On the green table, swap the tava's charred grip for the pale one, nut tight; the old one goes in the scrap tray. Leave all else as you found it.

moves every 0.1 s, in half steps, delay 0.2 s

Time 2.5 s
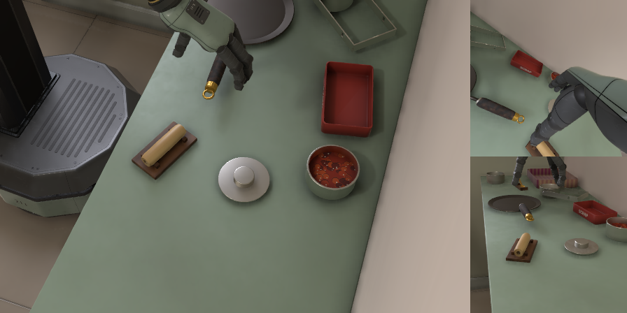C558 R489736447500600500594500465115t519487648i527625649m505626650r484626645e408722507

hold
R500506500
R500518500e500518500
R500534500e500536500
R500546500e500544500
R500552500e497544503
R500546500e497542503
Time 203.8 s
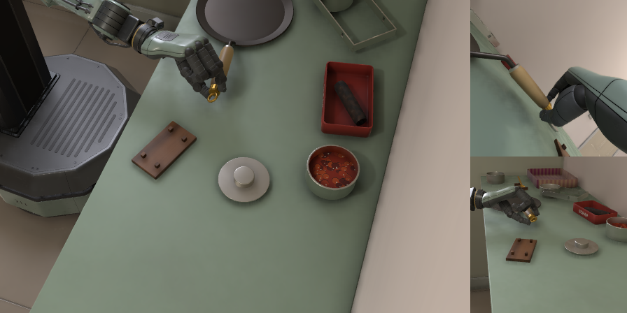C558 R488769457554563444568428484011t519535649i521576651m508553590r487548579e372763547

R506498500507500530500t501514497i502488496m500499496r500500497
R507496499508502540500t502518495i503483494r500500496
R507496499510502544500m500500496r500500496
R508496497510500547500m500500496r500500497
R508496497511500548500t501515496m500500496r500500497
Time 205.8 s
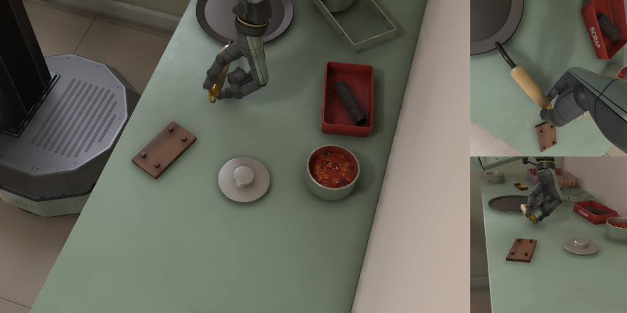C558 R491769456426562473567573484008t520537648i521574650m508554576r487551567e438724512

R503502500504500516500
R501500501503500508500
hold
hold
R500498500500500500500t502512497i502487496
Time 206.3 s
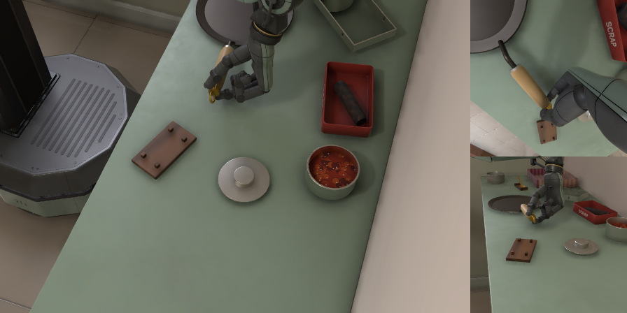C558 R491769456417550475554583487008t519537648i521574650m508554576r487551567e446711509

Rt501505499i501495499
Rt500499500i500501500
hold
R499498501500500492500t500499500
R499498501497500483500t500499500i500500499
R496498501494500477500t500497500i500502500
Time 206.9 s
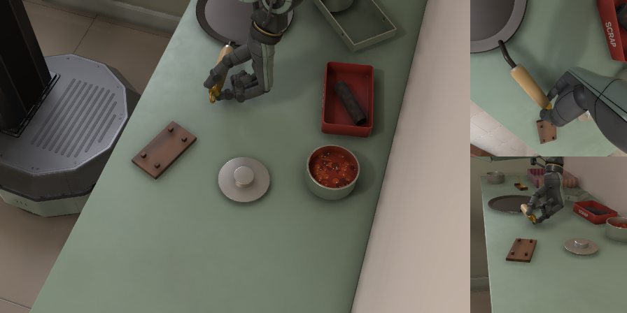C558 R491769456417551475554583487011t520536648i521577651m508554576r487551567e447710509

R496496501493500473500t500493500i499507500m500500502r500499503
R494496500494500472500m500500507r500499506
R494496500494500472500t500497500r500499506
R494498500493500470500i499501500m500499505r500499507
R494498500493500465500m500500503r500499506
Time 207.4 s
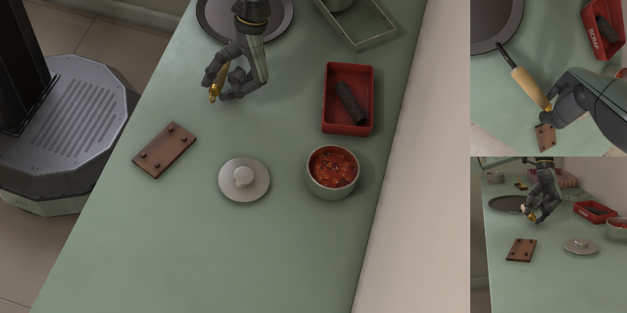C558 R491769456429565472570570484018t519531648i521581650m508554577r487551569e436726513

R492496500492502460500m500500503r500499505
R490496501489502455500
R490498501489500449500m500500503
R489498503489500446500i500499500
R487500501489500443500m500500503
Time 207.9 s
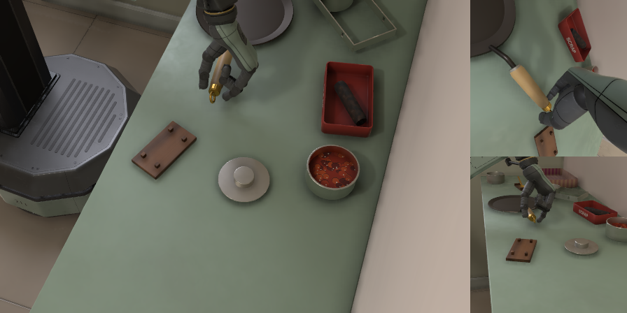C558 R490768456458584466591536479020t519529648i520584650m508553585r487549579e420742519

R487502501487500442500
R489502500489500443500
R490504501489500446500
R492506503489500449500
R493506501489500452500
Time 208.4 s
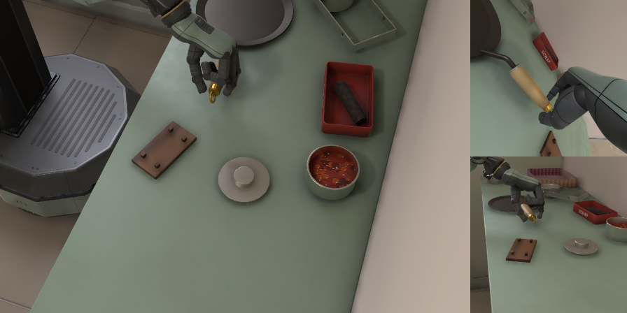C558 R489768457501590456597489478020t519529648i520583650m508553589r487549580e394757531

R493508501489500452500
R493508501489500452500
R494510500490500459500
R494508497493500470500
R497506497496500482500
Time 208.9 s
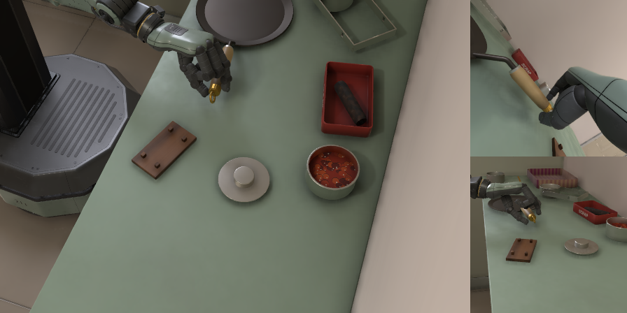C558 R489768457540575448581444482020t519529648i520583650m508553589r487549580e375762544

R499504499499500490500
hold
hold
hold
hold
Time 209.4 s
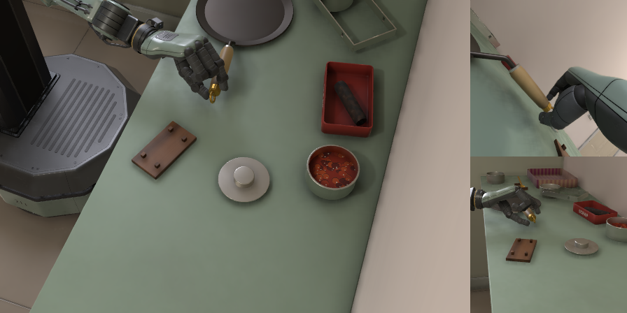C558 R488768457555563445568428485020t519529648i520583650m508553589r487549580e372763547

hold
R500502500
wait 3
Rt500502500i501496500
Rt500504500i501494500
Rt500504500i501494500
Rt500504500i500494500
